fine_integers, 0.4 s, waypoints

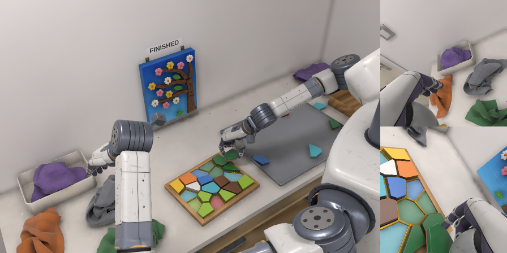R 532 -209 69, 0 0 -100, 96 29 0, 28, tips 15 17 124, 15 76 125, 6 45 62, -11 42 56, -22 42 50. L 564 284 358, 0 0 -100, -100 0 0, 96, tips 15 12 123, 21 -106 124, 4 -106 125, -12 -107 122, -28 -104 102. Base. Camera 13 650 1028, 49 -59 -63, -79 -61 -5
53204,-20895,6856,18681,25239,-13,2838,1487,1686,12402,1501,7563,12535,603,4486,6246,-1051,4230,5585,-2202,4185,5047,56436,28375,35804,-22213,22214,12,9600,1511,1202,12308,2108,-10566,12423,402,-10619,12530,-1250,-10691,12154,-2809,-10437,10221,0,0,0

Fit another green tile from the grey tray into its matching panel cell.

54747,-13719,5685,16077,27005,54,1336,1575,2841,12221,1620,6376,12343,604,4488,6237,-1073,4253,5561,-2162,4184,5040,56432,28404,35795,-22219,22223,-3,9600,1511,1202,12308,2108,-10566,12423,402,-10619,12530,-1250,-10691,12154,-2809,-10437,10221,-23,-79,-2
